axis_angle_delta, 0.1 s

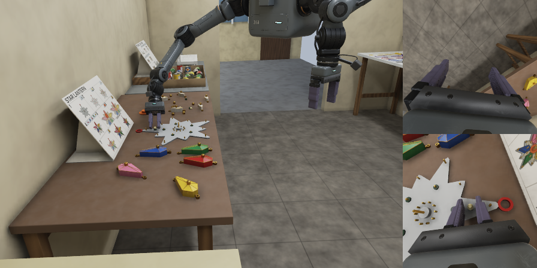R 597 -242 29, 41 59 -70, 82 -57 0, 28. L 300 450 244, 0 0 -100, 100 0 0, 94. Base. Camera 1183 987 545, -53 -75 -39, -81 59 -4

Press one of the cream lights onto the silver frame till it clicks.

right position: 0.0 0.1 -0.1; rotation: -0.82 0.57 0.00 13.6
left position: 0.0 0.0 0.0
base: 0.0 0.0 0.0
